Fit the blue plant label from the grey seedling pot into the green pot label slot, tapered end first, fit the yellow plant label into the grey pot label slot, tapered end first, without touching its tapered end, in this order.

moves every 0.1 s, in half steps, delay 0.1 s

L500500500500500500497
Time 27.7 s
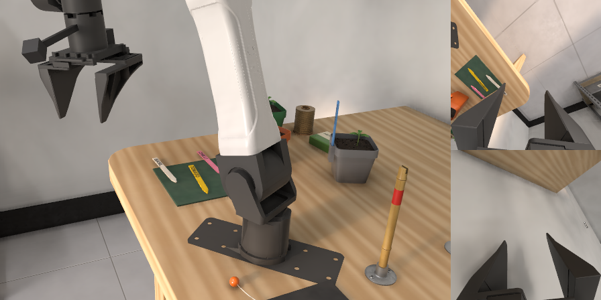C525 R664519379515553583407479530075 L440563417500600500409500541075

L514498502503498499500
L535498504506496500493
L565492505511494500500
L592484508515492500494
L607480507518490499500
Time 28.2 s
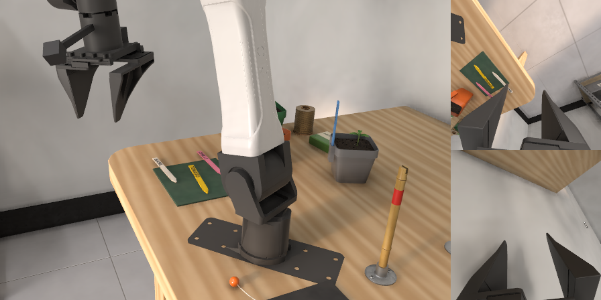C525 R664519379515553583407479530075 L449562418500600505408498538059

L614480506518488499493
L615480504517488496500
L613480503517488496494
L613480503518488499500
L617480505518488499496
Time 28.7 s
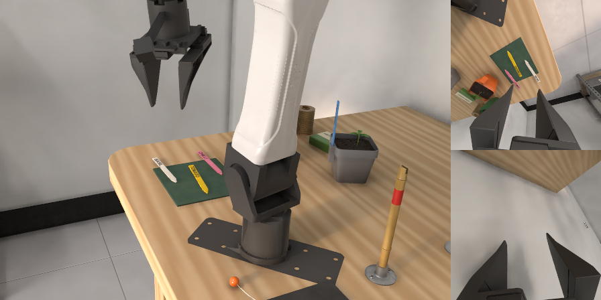C525 R664519379515553583407479530075 L476556420501598520404495529046

L617484505518486499500
L615492504518486499497
L613498503519488497500
L615502504519488497496
L619504506519488497500
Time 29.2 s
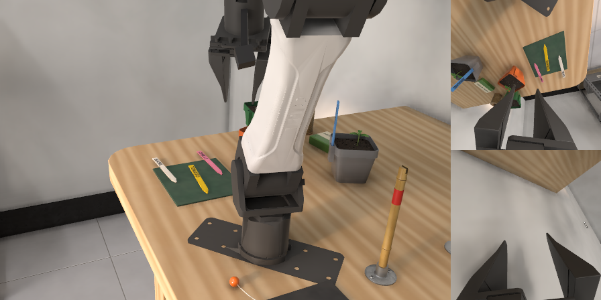C525 R664519379515553583407479530075 L506553421500594535402494518035

L619506506519488497497
L616504507517490496500
L611502504515490495500
L596500503512492496500
L578498504512494498500
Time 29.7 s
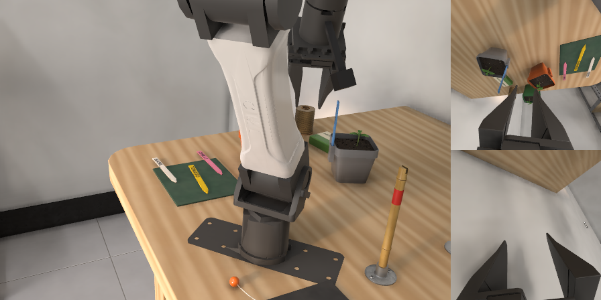C525 R664519379515553583407479530075 L534555423499588548400495506032

L557498504510496497500
L540498503507498499497
L521498502504500500497
hold
hold
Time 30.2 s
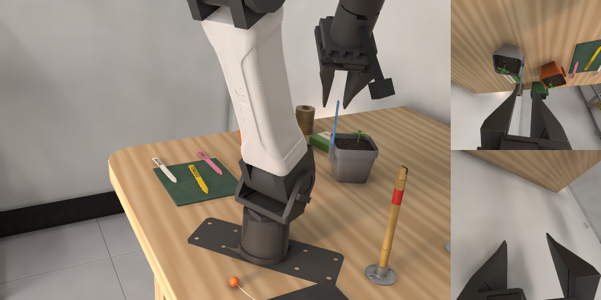C525 R664519379515553583407479530075 L545554423498585552400496502029

hold
L503498503
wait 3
L508496507502504494500
L512498513503508488493
L512510513
L504524510502502496487
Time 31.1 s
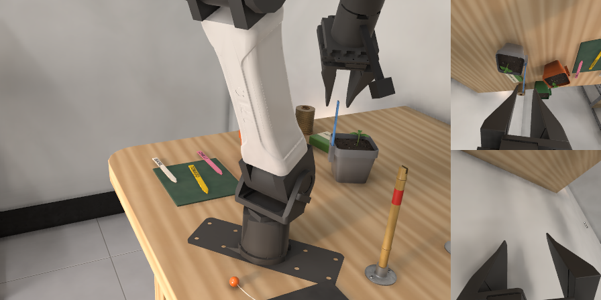C525 R664519379515553583407479530075 L546554425502585553400500505029

L500526506
L498520506
hold
hold
hold
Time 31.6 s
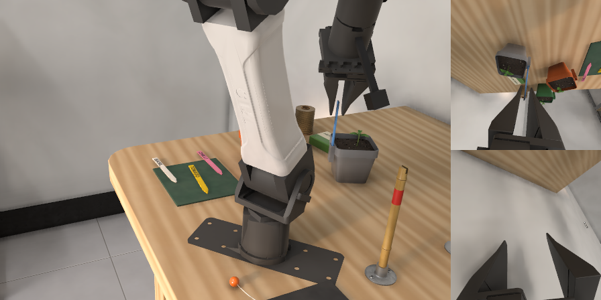C525 R664519379515553583407479530075 L546558427504584554400501506016

L500502500498500499484
hold
hold
hold
hold
hold
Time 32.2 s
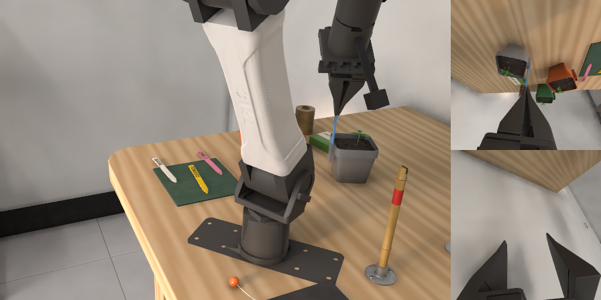C525 R664519379515553583407479530075 L546558427505584554400502506001

L500488500
L500474500
L500456500
L497446501
L487448510499498502500
L474458522501496503500
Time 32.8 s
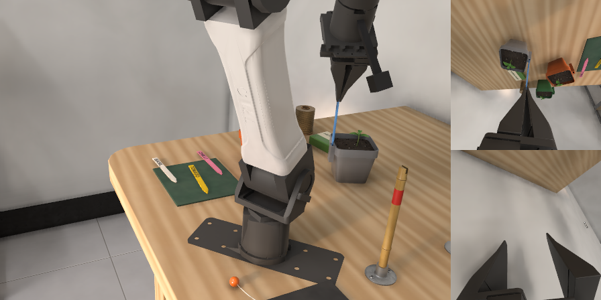C525 R664519379515553583407479530075 L546551427505584554400502506001

L455470546501490503500
L439478570504484502500
L430488581504480502500
L426494580504480502500
L421498578502480501500
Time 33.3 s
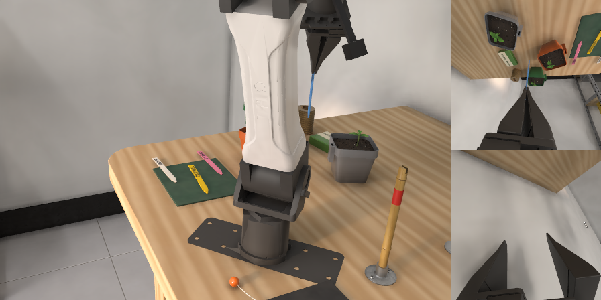C525 R664519379515553583407479530075 L534544439498583555400500496001

L416498578502480501500
L422500574502480501500
L430504566502482501500
L444514553501486503500
L458522539499488502500
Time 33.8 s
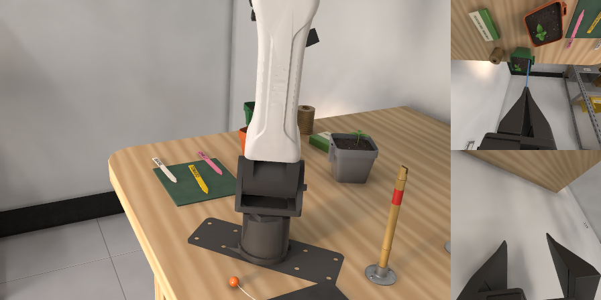C525 R664519379515553583407479530075 L516545457488582556402499481001

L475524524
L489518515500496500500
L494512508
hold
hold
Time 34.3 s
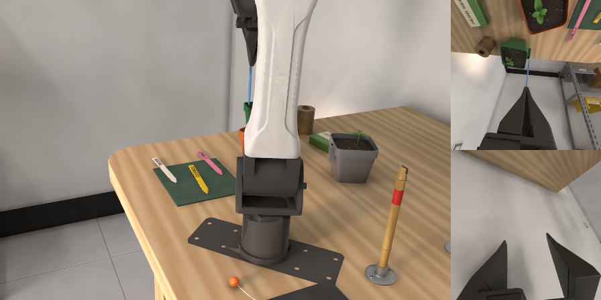C525 R664519379515553583407479530075 L510549463485582556403498476001

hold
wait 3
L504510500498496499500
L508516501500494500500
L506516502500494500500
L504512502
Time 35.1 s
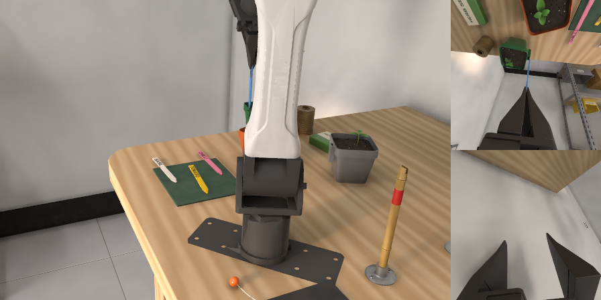C525 R664519379515553583407479530075 L511550463483582555404499473001

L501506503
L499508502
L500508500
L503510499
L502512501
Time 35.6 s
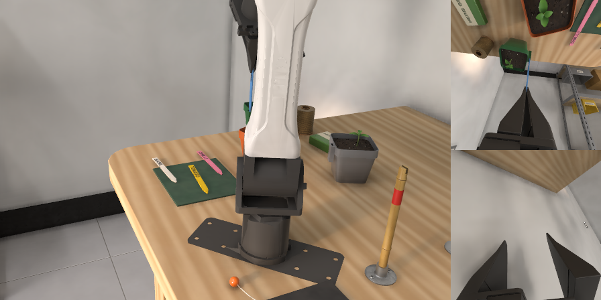C525 R664519379515553583407479530075 L511552464483582555404499472001

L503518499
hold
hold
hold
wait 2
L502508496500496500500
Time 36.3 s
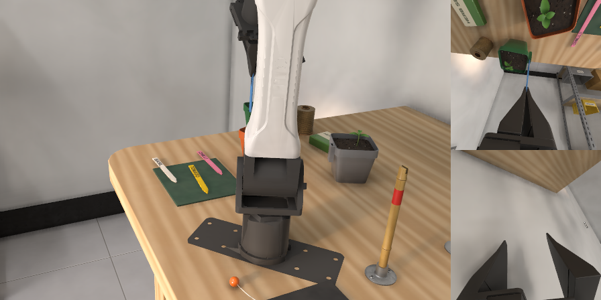C525 R664519379515553583407479530075 L511554464483581555404499472001

L502514494500494500500
L502518494
L502520494
L502518496
L501514498
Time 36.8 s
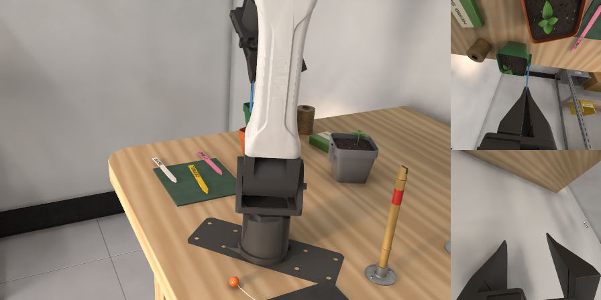C525 R664519379515553583407479530075 L511557464482581555405499470001

hold
L503504499
hold
hold
L501504498500498500524
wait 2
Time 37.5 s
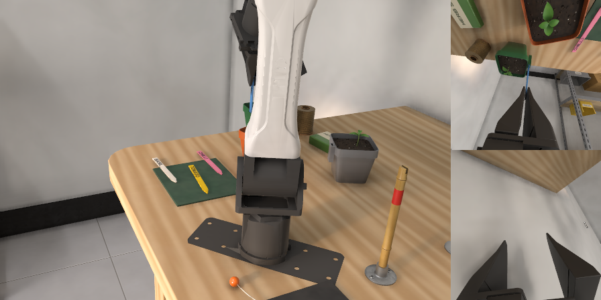C525 R664519379515553583407479530075 L511558464481581555405499469016

hold
hold
hold
L505474493
L505448489498500499500
L493448484491502496500
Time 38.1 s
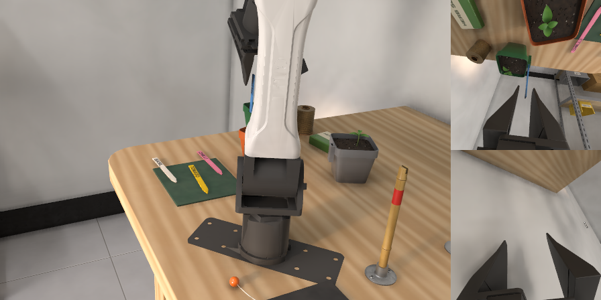C525 R664519379515553583407479530075 L512556463481582554405499469025

L481472479481502492500
L472500469470502490500
L468514463463500489500
L467524458461500489500
L467526458461500489500
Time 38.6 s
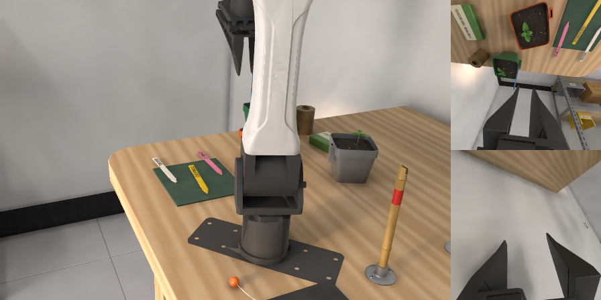C525 R664519379515553583407479530075 L506553456488593536405499470025

L467526458461500489500
L468524457462500487500
L469522455462500487500
L467522454460500486500
L465532453460500488500
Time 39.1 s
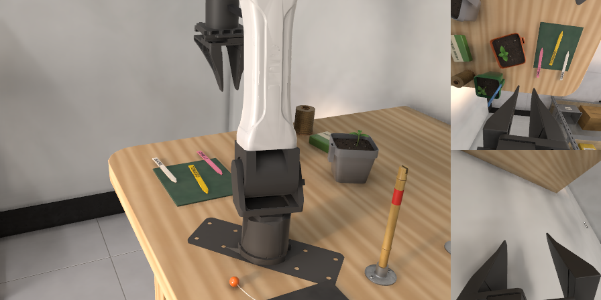C525 R664519379515553583407479530075 L498559445498600505404499471025

L466544451460500488500
L467564454460500488500
L469580455462500487500
L471588454462500487500
L474580457464500487500
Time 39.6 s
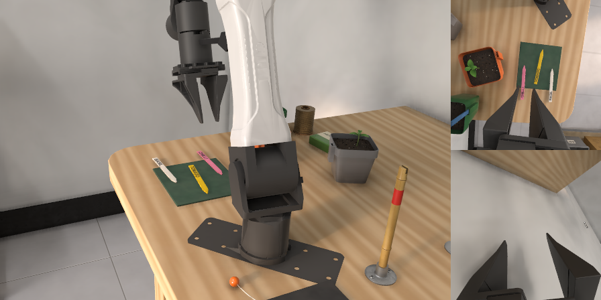C525 R664519379515553583407479530075 L490574434508596472404500471025

L480566464470500490500
L485554468476500490500
L490538477483500493500
L493526484489500495500
L497514492493500497500
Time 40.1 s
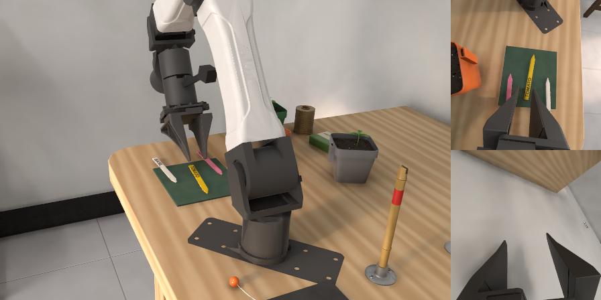C525 R664519379515553583407479530075 L486587427515587454404501471025

hold
L499504497
hold
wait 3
L494512498498500504497
L490520498496500505500
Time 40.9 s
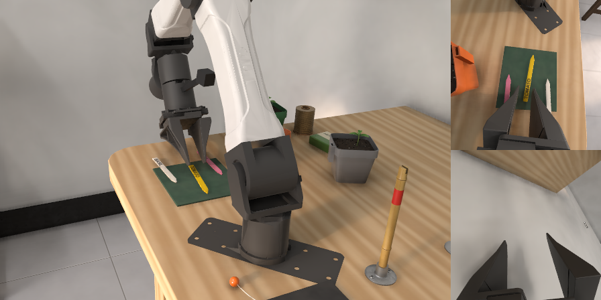C525 R664519379515553583407479530075 L485588426515586452404501471024

L490522498
L494516498
hold
L498510499500500500478
hold
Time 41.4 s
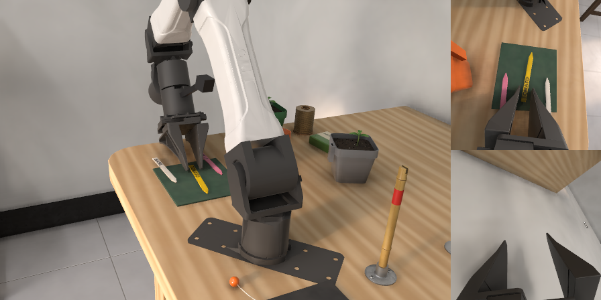C525 R664519379515553583407479530075 L484591426514586450404499471011

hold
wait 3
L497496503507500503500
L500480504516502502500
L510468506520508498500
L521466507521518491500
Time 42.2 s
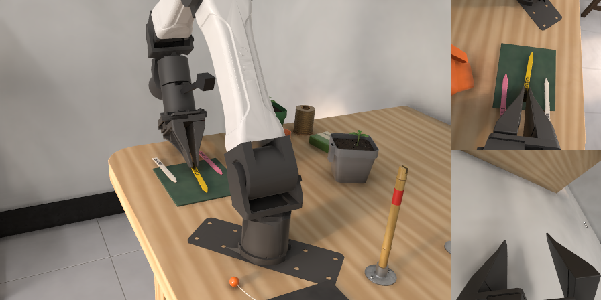C525 R664519379515553583407479530075 L485588426513588455404500472008

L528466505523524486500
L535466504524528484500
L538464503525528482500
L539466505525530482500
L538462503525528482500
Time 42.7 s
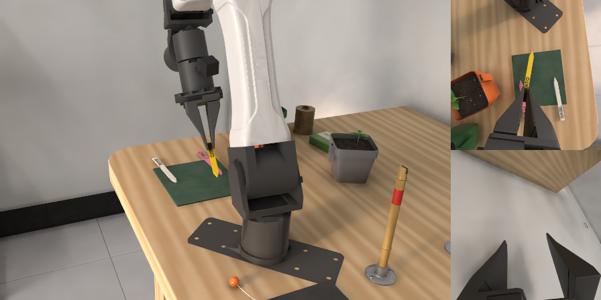C525 R664519379515553583407479530075 L493580427517594469401516494008

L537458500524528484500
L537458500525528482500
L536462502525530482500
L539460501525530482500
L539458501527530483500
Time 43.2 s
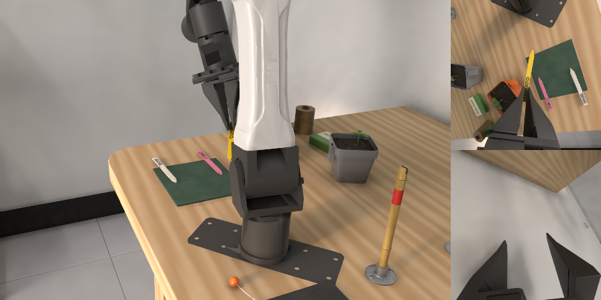C525 R664519379515553583407479530075 L501570428525595483407528522008

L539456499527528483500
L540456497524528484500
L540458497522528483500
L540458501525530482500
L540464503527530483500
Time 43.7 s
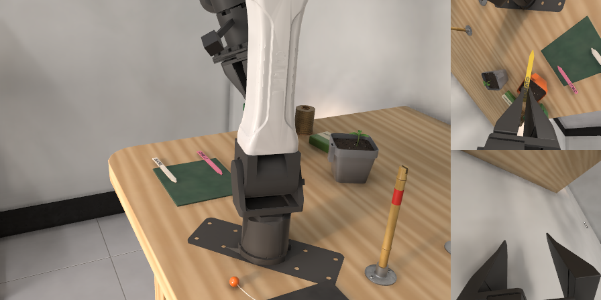C525 R664519379515553583407479530075 L511560428536593496420534550008

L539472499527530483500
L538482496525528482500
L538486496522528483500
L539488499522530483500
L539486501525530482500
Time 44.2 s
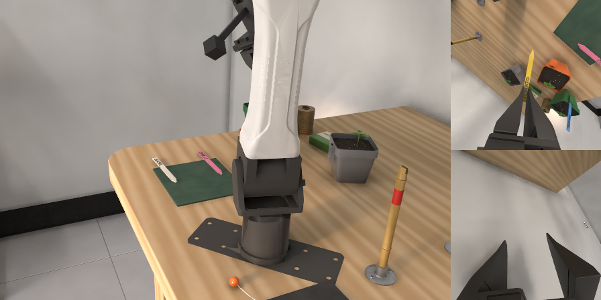C525 R664519379515553583407479530075 L520554428549587504440531574008

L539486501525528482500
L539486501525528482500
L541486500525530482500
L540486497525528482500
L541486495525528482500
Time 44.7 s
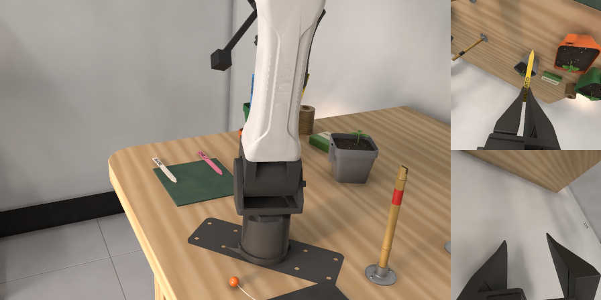C525 R664519379515553583407479530075 L530551428563577507465521591008

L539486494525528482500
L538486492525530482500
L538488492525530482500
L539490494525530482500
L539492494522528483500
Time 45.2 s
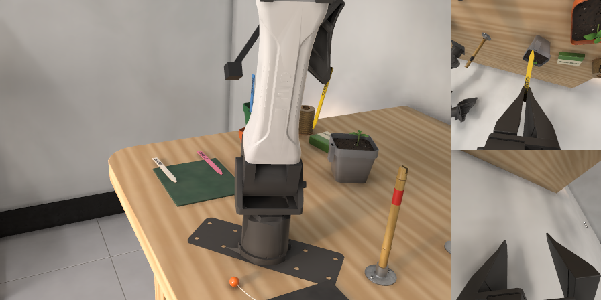C525 R664519379515553583407479530075 L539547426575566504490505599008

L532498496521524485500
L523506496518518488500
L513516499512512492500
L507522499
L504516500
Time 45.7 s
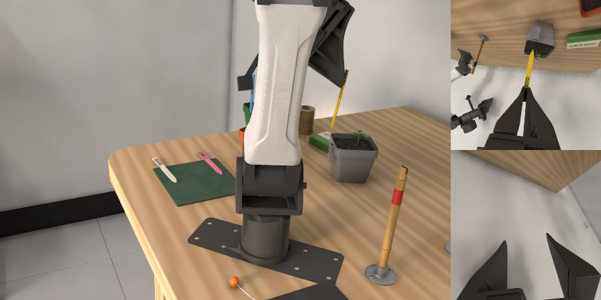C525 R664519379515553583407479530075 L545549426581558501505491599008

L503508499
hold
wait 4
L499508497500504494500
L497516497500506489500
L497518497498506488500
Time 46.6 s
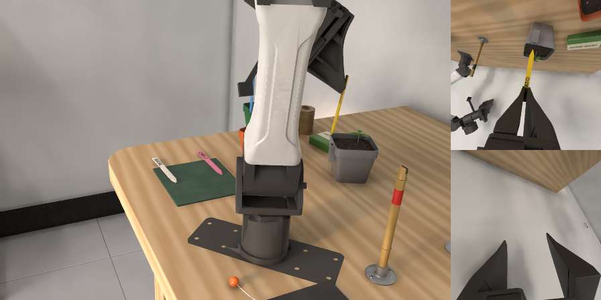C525 R664519379515553583407479530075 L545551426582557500506491599008

L498512499499504491500
hold
L500502500
hold
hold
hold
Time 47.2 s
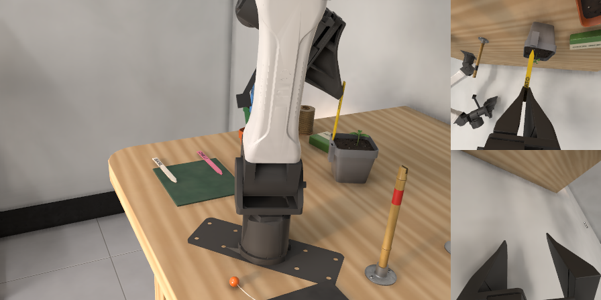C525 R664519379515553583407479530075 L544553425585553497509490599008

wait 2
L500506500501498498500
L500508500
L500510500
L502506501
L502508501
L500510500
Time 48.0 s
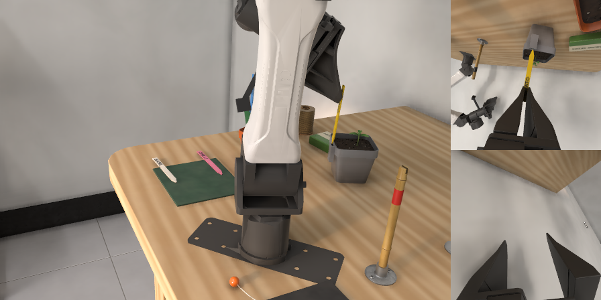C525 R664519379515553583407479530075 L544555425585552498509490599008

L501512498
L503514497
L502510501498500499500
hold
hold
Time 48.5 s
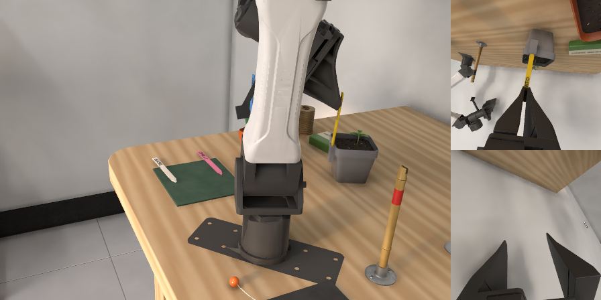C525 R664519379515553583407479530075 L544558425585552498509490599008

hold
hold
L498508499502500496500
L496514498502502494500
L498518499
L497516501500500496500
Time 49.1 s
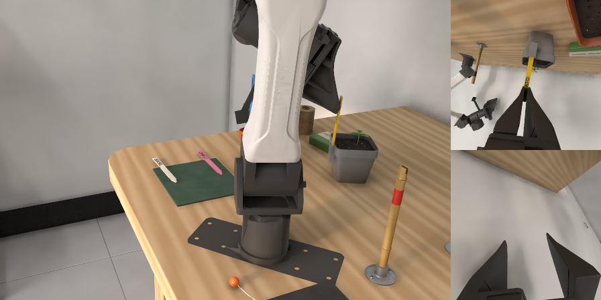C525 R664519379515553583407479530075 L544560425586551497509489599008

L497512501
L498510499
hold
hold
L500502500500500500517
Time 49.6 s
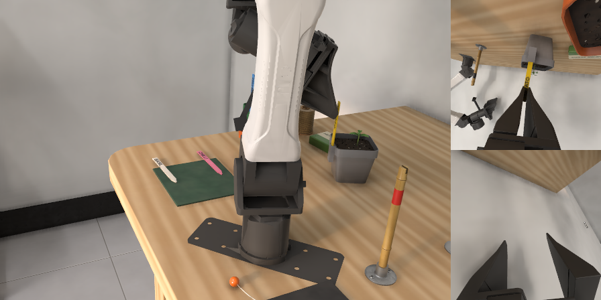C525 R664519379515553583407479530075 L543562425587550498509489599008

hold
hold
hold
L500500500500500500513
L503482499500500506500
